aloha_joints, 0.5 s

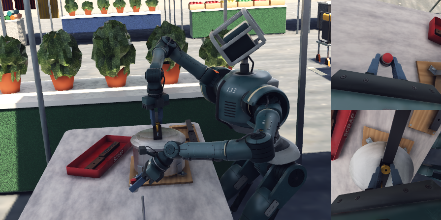R joints 133 24 -120 105 -54 74 142, 407 -88 201, -1 -1 -100, -98 -22 1, 24. L joints 80 57 -91 102 -123 39 36, 597 220 80, 68 -30 -67, -40 -92 0, 31. Torso joints 260. Base. Camera 888 1583 793, -28 -91 -30, -95 31 -5
[1.402, 0.999, -1.591, 1.778, -2.143, 0.679, 0.622, 0.28, 2.317, 0.427, -2.101, 1.834, -0.939, 1.294, 2.481, 0.22, 0.260, 0.000, 0.000, 0.000]

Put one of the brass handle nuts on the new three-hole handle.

[1.403, 0.999, -1.590, 1.780, -2.144, 0.680, 0.623, 0.00, 2.256, 0.458, -2.026, 1.833, -0.993, 1.347, 2.018, 0.33, 0.259, 0.000, 0.000, 0.000]
